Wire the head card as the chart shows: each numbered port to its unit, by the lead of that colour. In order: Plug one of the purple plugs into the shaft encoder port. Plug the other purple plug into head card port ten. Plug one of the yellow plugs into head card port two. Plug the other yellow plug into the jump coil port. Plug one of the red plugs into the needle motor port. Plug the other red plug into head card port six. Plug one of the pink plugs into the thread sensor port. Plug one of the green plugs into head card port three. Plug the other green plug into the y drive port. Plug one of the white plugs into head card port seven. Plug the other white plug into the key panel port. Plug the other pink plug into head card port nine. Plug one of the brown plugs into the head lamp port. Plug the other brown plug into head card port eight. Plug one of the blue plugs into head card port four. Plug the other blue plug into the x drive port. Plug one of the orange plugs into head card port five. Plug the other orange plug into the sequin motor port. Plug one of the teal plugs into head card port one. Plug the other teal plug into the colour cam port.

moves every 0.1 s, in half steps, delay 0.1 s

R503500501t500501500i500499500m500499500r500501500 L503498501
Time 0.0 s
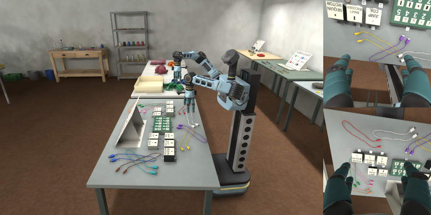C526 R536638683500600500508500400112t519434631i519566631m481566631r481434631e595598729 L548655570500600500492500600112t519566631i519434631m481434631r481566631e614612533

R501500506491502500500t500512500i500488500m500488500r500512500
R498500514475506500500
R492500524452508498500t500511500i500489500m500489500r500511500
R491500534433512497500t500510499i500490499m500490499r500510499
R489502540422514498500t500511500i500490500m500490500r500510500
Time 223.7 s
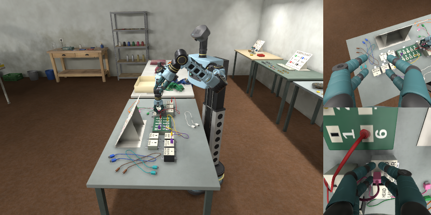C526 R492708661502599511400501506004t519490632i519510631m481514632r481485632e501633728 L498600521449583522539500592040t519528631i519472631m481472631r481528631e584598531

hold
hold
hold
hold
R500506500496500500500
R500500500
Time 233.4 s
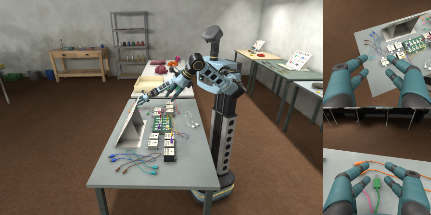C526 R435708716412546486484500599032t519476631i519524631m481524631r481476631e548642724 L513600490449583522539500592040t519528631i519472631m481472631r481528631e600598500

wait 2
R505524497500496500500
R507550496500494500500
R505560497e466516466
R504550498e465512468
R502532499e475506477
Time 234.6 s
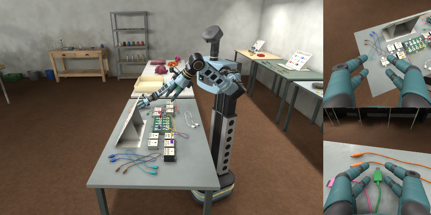C526 R435719716412545484482500598032t519476631i519524631m481524631r481476631e542645718 L513600490449583522539500592040t519528631i519472631m481472631r481528631e600598500

hold
Rt500505500i500495500m500495500r500505500
hold
Rt500505500r500505500
Rt500505500i500495500m500495500r500506500
Rt500505500i500496500m500495500r500505500
Rt500505500i500496500m500495500r500506500
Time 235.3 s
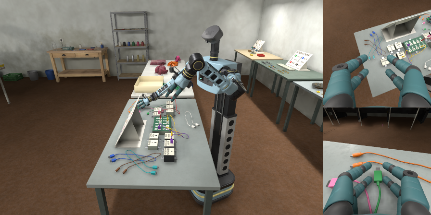C526 R435719716412546484482500598021t519481631i519519631m481519631r481481631e542645718 L513600490449583522539500592040t519528631i519472631m481472631r481528631e600598500

Rt500505500i500496500m500495500r500506500
Rt500505500i500496500m500500499r500501499
Rt500505500i500496500m500500499r500500499
Rt500505500i500496500r500500499
Rt500505500i500496500
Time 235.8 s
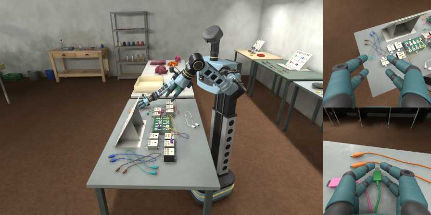C526 R435719716412546484482500598008t519489631i519513631m481518631r481484632e542645718 L513600490449583522539500592040t519528631i519472631m481472631r481528631e600598500

Rt500505500i500496500
Ri500496500m500501500
Ri500496500
Ri500495500
Rt500504498i500495498m500495499r500506498
Rt500508496i500489494m500488496r500512495
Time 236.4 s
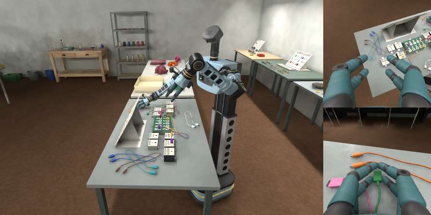C526 R435719716412546484482500598000t519495632i519508632m481519631r481484631e542645718 L513600490449583522539500592040t519528631i519472631m481472631r481528631e600598500

Rt500505497i500493496m500489497r500511497
Rt500499499i500499498m500491499r500506499
R503494501t500494500i500503500m500493500r500504500
R503486501t500494500i500503500m500493500r500504500
R501474502t500496501m500492500r500506500
